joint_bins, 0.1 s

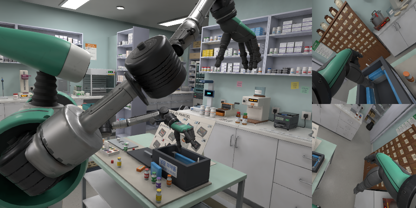R joints 135 16 -81 44 -95 99 -152, 569 -136 555, -1 0 -100, 100 0 -1, 96, tips 15 -12 123, 21 106 124, 4 106 125, -13 107 122, -28 104 102. L joints 62 41 -41 73 109 -68 -63, 601 151 179, 19 -40 -90, -20 88 -43, 66, tips 15 9 124, 15 -102 125, 6 -43 74, -10 -40 66, -21 -39 59. Torso joints 284. Base. Camera 96 -665 523, 38 91 -15, 93 -38 4

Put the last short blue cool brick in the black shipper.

128 128 128 127 128 128 128 255 128 128 128 128 128 128 128 128 128 128 128 128 128 128 128 121 147 130 157 118 134 132 177 128 128 128 128 128 128 128 128 128 128 128 128 128 128 128 128 128 128 128
